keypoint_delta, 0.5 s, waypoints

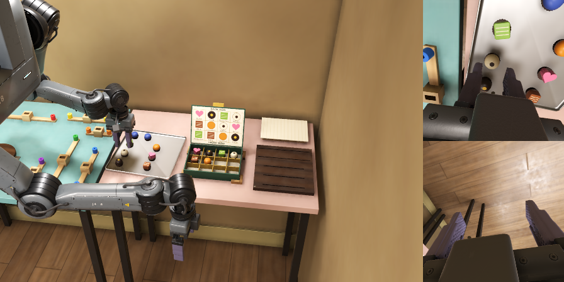R -76 1050 860, 0 100 0, -23 0 -97, 94. L -324 1067 1336, 0 100 0, 99 0 -13, 34. Base. Camera 1131, 0 62 78, 100 0 0

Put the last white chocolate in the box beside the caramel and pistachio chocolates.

R501500500499499500499499500 L498530501500500501500500501 B500500500
